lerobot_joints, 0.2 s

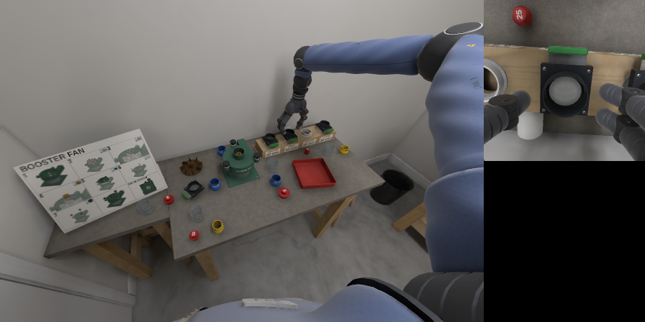R joints 102 40 -118 75 -73 14 23, 907 -414 932, 0 1 -100, -20 98 1, 73, tips 0 -49 176, 15 47 178, -15 47 178. Torso joints 720. Base. Camera 138 -20 1536, 68 -11 -73, -16 -99 0
{"j1.pos": 102.2, "j2.pos": 40.2, "j3.pos": -117.5, "j4.pos": 75.3, "j5.pos": -72.8, "j6.pos": 13.6, "j7.pos": 23.5, "grip.pos": 48, "thumb_x.pos": 0.0, "thumb_y.pos": -48.5, "thumb_z.pos": 176.2, "index_x.pos": 15.2, "index_y.pos": 47.2, "index_z.pos": 178.0, "middle_x.pos": -15.2, "middle_y.pos": 47.1, "middle_z.pos": 178.0, "t1.pos": 719.9, "forward.pos": 0.0, "left.pos": 0.0, "turn_left.pos": 0.0}

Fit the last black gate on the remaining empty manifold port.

{"j1.pos": 104.5, "j2.pos": 40.4, "j3.pos": -117.2, "j4.pos": 76.5, "j5.pos": -74.7, "j6.pos": 14.6, "j7.pos": 24.8, "grip.pos": 49, "thumb_x.pos": 0.0, "thumb_y.pos": -48.9, "thumb_z.pos": 176.2, "index_x.pos": 15.2, "index_y.pos": 47.7, "index_z.pos": 178.1, "middle_x.pos": -15.2, "middle_y.pos": 47.4, "middle_z.pos": 178.0, "t1.pos": 719.8, "forward.pos": 0.1, "left.pos": 0.2, "turn_left.pos": 0.0}
